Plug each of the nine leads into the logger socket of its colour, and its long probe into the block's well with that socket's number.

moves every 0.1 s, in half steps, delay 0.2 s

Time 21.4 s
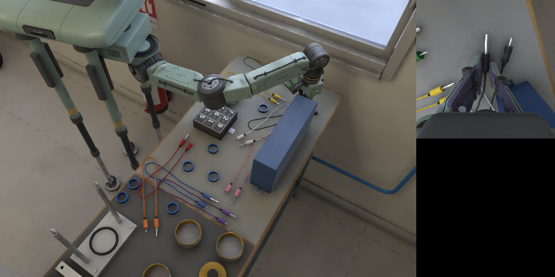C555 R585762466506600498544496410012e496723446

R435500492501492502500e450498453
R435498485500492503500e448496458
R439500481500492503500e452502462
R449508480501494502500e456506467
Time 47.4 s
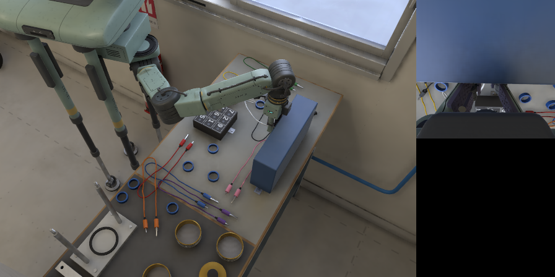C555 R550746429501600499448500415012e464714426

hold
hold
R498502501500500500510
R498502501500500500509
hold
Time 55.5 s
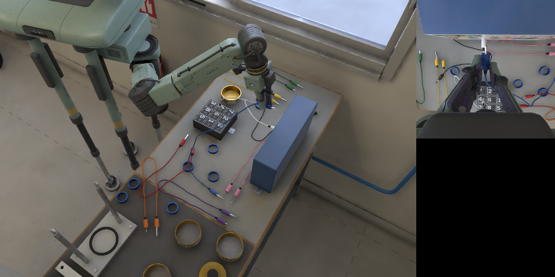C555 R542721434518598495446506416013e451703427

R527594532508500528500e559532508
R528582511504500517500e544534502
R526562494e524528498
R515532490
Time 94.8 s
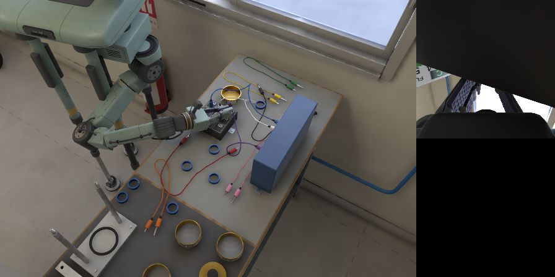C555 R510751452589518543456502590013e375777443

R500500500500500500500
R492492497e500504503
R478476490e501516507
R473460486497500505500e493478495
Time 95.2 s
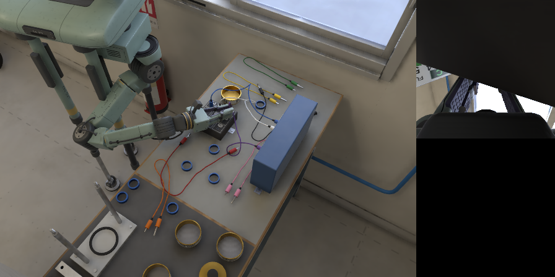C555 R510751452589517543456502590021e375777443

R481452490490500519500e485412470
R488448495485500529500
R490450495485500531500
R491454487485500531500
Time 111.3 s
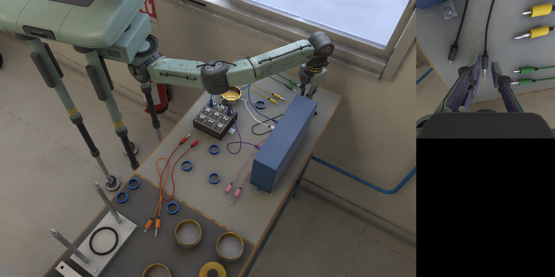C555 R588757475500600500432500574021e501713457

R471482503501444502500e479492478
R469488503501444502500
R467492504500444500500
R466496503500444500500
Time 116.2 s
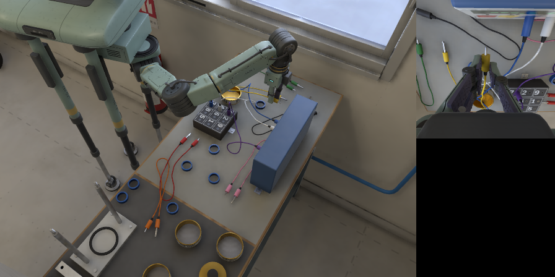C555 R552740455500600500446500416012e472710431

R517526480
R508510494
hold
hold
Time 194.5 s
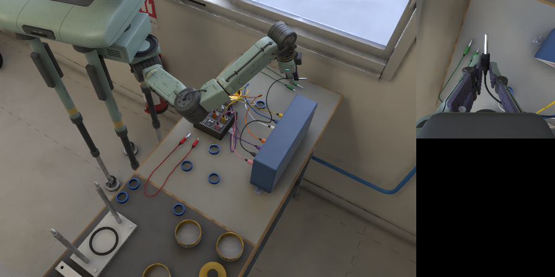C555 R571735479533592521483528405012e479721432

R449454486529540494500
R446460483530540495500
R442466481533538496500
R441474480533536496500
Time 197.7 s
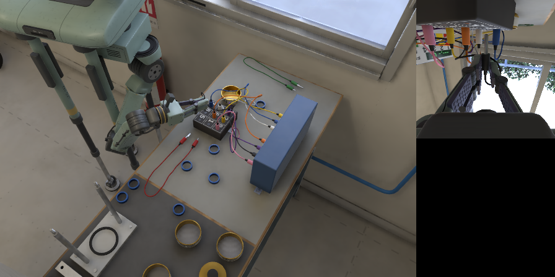C555 R488742454589512545455503589012e393810457

Re507504499
Re523512499
R502500499e534516500
R502504499e528514502
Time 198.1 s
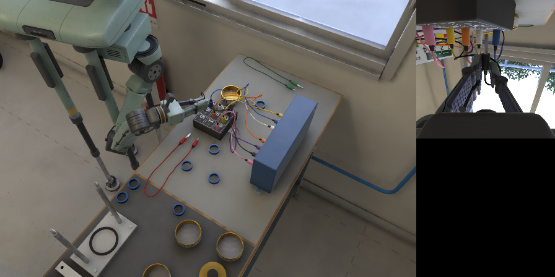C555 R488742454589513545455503589012e394810457

R502510499e509510508
R500514500e498508513
R500514500
R500520500
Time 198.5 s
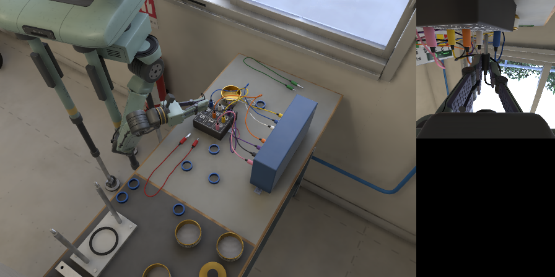C555 R488743454589512545455503589012e399813458

R500530500500500503500
R499536498498500504500
R499540498
R500538500497500505500
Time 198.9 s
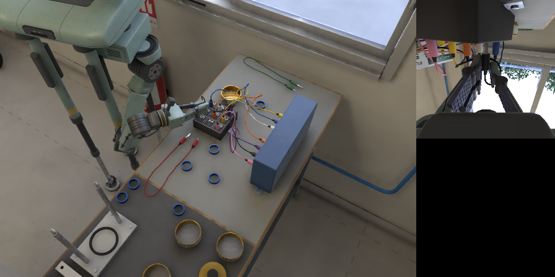C555 R488748454589512545455503589012e400816462

R502526499
R502514499498500507500
R502504499500498506500
R500500500500498503500
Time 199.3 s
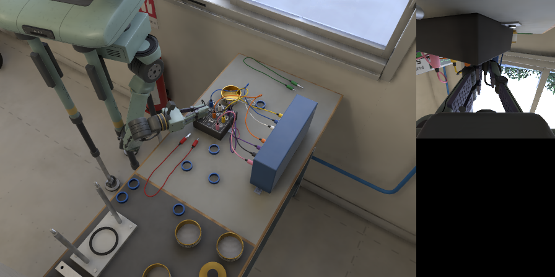C555 R488752454589511544455503589012e403820467

R499498498
hold
hold
R499498498500502500510
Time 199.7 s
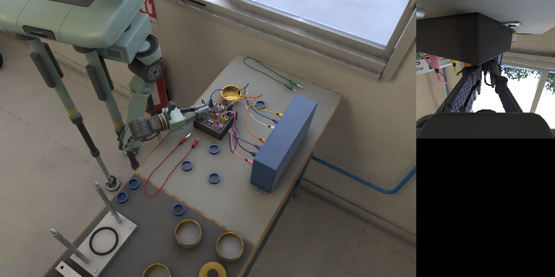C555 R488752454588512545454503589012e403820466

R499498498500502500509
R500500500500500500500
hold
R493494498
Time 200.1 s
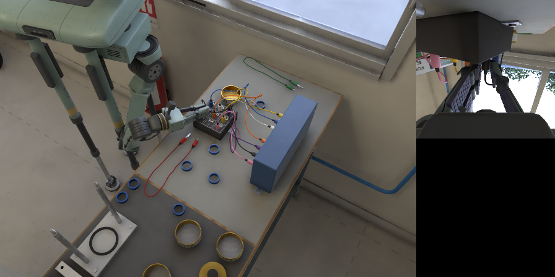C555 R488752454589512544455503589022e403820466

R478476490
R473468484489498499500
R482470482468494496500
R490476482451492495500
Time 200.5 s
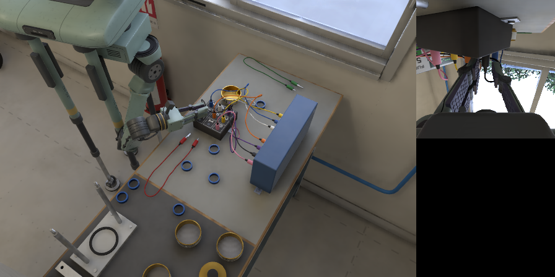C555 R486750453589512544455503589022e401818464

R491480484444490495500
R491482487442486494500
R494482487442482494500
R494484487442480494500
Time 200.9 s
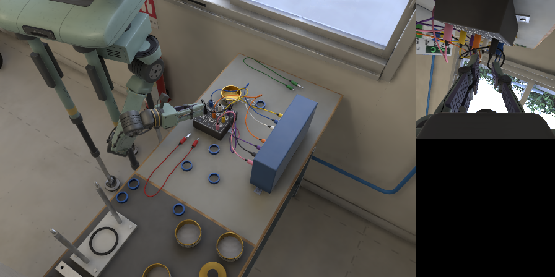C555 R482744449587525543450532581022e395807452

R492484488444480495500
R491482487444478495500
R493482485445474497500
R494484484448472497500
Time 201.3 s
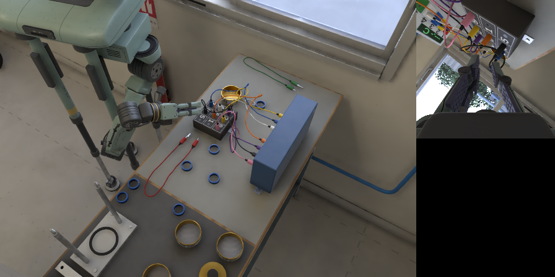C555 R481740446582540541443564551022e394796441

R494486484448472497500e498444467
R496486483448468497500e481434472
R494486481449466499500e463422479
R495488478452466499500e456416488
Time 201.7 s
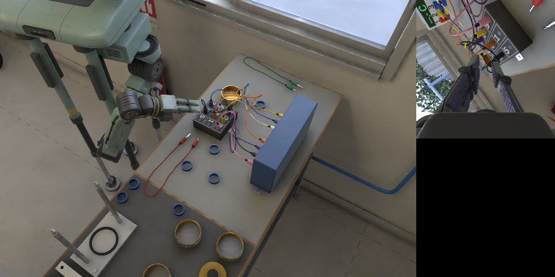C555 R479737443575555538438578509022e395784433

R495490478452462499500e464418491
R497492479452460499500e471424493
R498496476453460501500e473422496
R498498476454458502500e483428496
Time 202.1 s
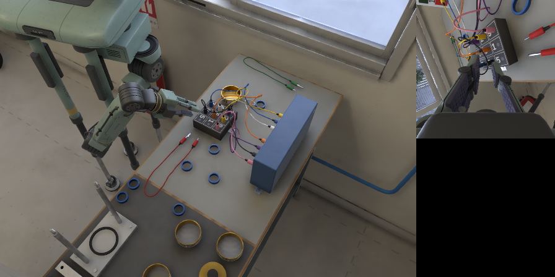C555 R478734438564569533444572458022e386762429

R501500476457456502500e486428499
R503502476459454504500
R502506477461454504500
R503510476463452506500
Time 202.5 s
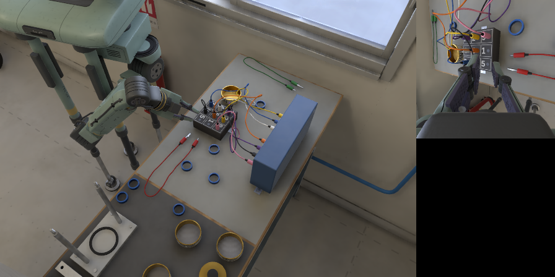C555 R478733433554579528460553425022e384750428

R503512476465452506500e469406519
R503514482467450507500e444368540
R497516484468448509500e474402528
R503522485469446510500e503442510
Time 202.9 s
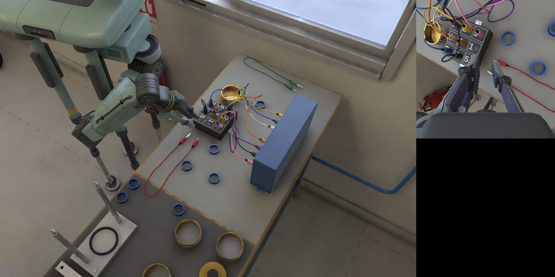C555 R479735428542588522490528405022e386740427

R504520486471446509500e506448508
R502522493474446509500e511452507
R502524496476444512500e519470497
R502526496478442514500e521468497
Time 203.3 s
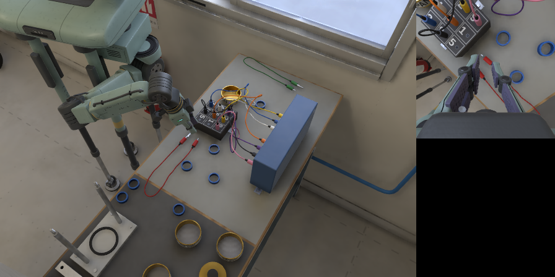C555 R479739425528595515528507404022e383723431

R502524496480444514500e523472496
R502524499482444516500e526482491
R502526499483442517500e526472496
R502530499487450516500e520474499
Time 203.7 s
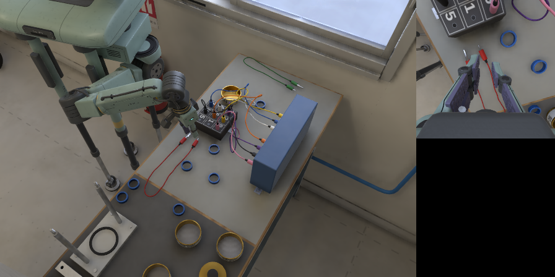C555 R480745424513599508565497424022e388716430

R503538500493468511500e513498494
R503538500497482505500e506512492
R500522500
hold
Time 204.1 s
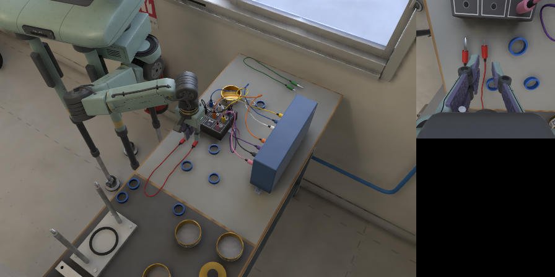C555 R480752424501600501587500451022e392713429

hold
hold
R501524502
R500546503
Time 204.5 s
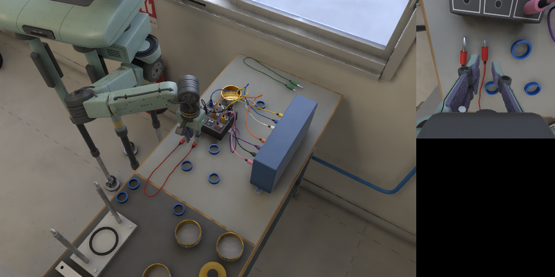C555 R480754424500600500589500454022e392714428

R500550503e495520497
R500542500
R500526500
R500512500
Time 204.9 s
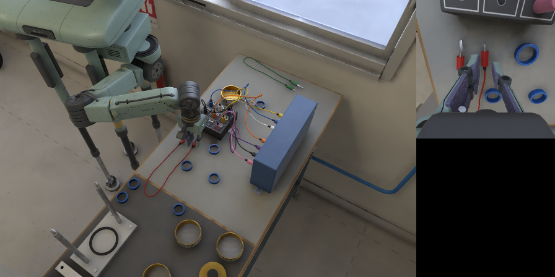C555 R480763424500600500589500454022e391719427

hold
hold
R500504500500500500490
R500504500500500500490
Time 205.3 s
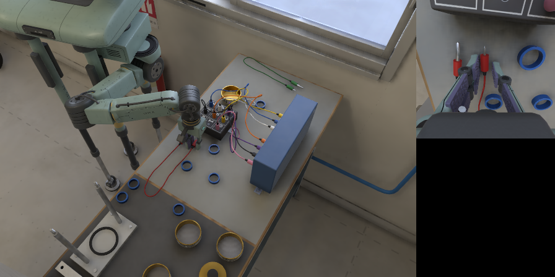C555 R480765424500600500589500454022e391720427

R500504500501500502490
R500504500501500502491
R500502500500500500487
hold
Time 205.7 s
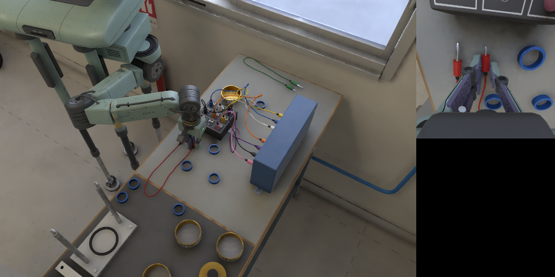C555 R480765424500600500589500454013e391720427

hold
hold
hold
hold
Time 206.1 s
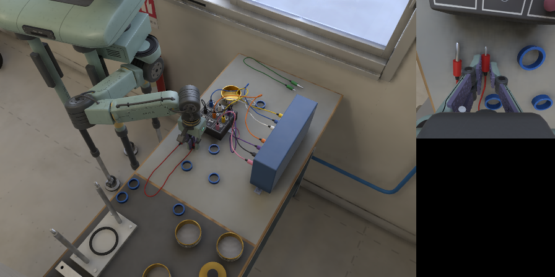C555 R480766424500600500589500454012e391720427

R497470503500502500500
R493434504500506500500e500464513
R490408503500512500500e501450517
R490398501500518500500e504444520
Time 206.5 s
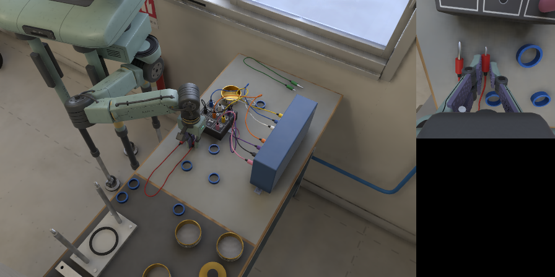C555 R479759424501600500588499452012e391716428

R490396495500522497500
R489394491499524490500
R492392488497524479500e486488514
R494392487495524470500e481502511
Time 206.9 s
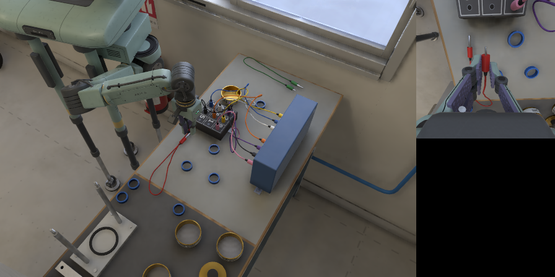C555 R478739424502600500581498441012e391708432

R493396485497524466500e475502514
R493394485497524463500
R494394487499522464500
R494394487500522463500
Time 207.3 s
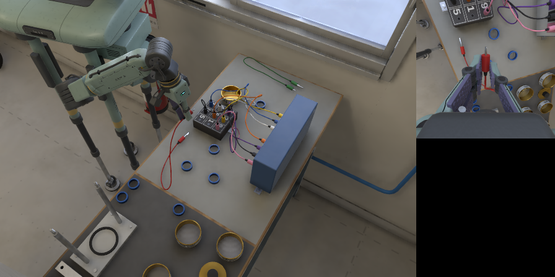C555 R476715421525597495566479428012e387706435

R494394487502520462500e494504502
R493392485502520462500e502502499
R495392485504520462500e506498498
R500394484504520462500e513496494
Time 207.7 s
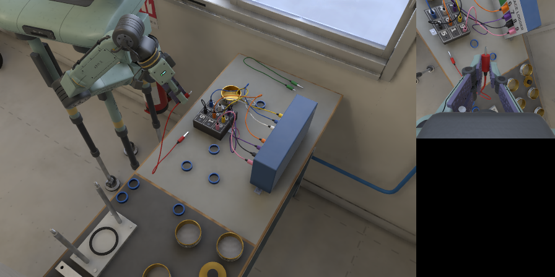C555 R474692418549587489546464419012e384705437

R517408477507520465500e530496483
R535428473508516472500e545496475
R530458480506510482500e536498480
R513486491
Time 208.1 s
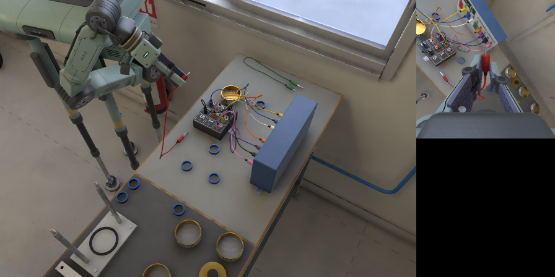C555 R476671415567572485524459412012e388704436

hold
hold
hold
hold
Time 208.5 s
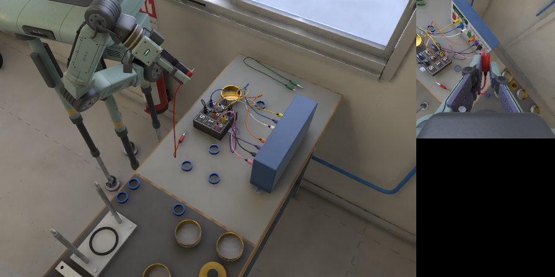C555 R478667413571569484519460411012e392704433

hold
R500502500
hold
hold
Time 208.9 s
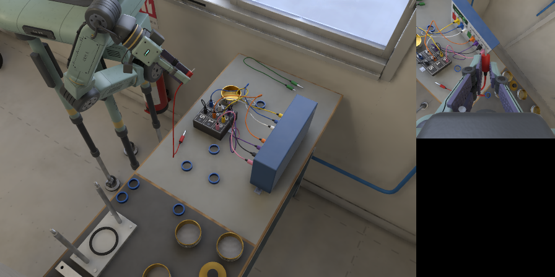C555 R479667413571569484519460411012e392704433

hold
hold
hold
hold
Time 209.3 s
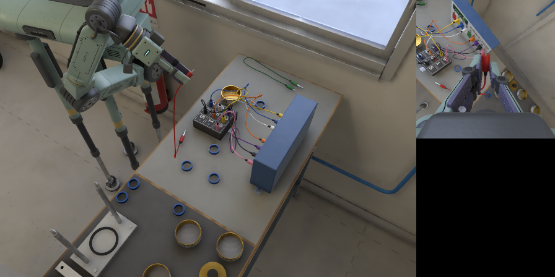C555 R479668413571569484519460411012e392704433

hold
R541514483508508503500
R581528468516514507500e559494476
R600538460518516509500e584498466
R597538462516518507500e586500469
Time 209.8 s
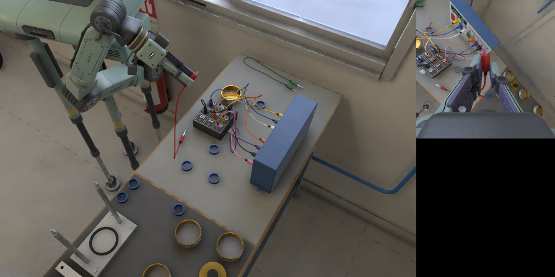C555 R487670409568572485516466407012e398703431

R591540478518520509500e580502477
R593546495518520511500
R583552521516518513500
R573556546517520514500
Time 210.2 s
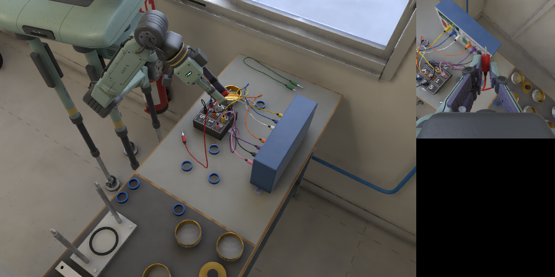C555 R505678404562578487506478403012e412703426

R565556561516520515500
R563558565516520515500e544488502
R561558566516520515500e544488505
R560558567516520515500e552488506
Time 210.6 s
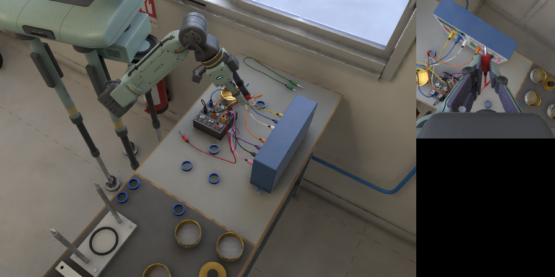C555 R521690414550585488493490401012e425702425

R561558566514520517500e559490508
R561558566514520517500e564490511
R561558566513522515500e567492514
R559558563511522517500e568494515
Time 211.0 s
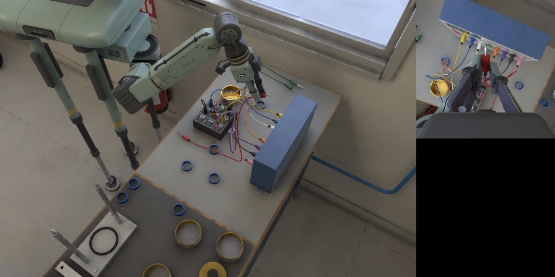C555 R534704429538592491478499402012e436699426

R555562561511522519500e572498517
R552570561513522521500e574504519
R545578559511522522500e574510519
R538582554509522523500e572518517
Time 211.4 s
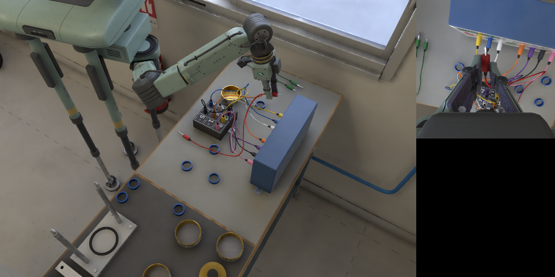C555 R547717443523597494462504408012e451698430

R532590544508520525500e568526515
R526592530507514523500e557532512
R525578510503508513500
R525556492
